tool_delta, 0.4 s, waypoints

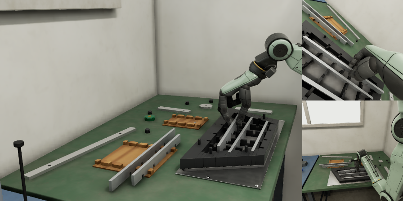R 255 349 1064, 3 100 2, -92 2 40, 3, tips 20 45 148, 30 67 150, 8 67 149, -14 51 67. Base. Camera 417, -1 25 97, 100 4 0

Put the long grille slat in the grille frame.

R509502504495504501497t502517494i498490496m500493497r500500500 B500500500
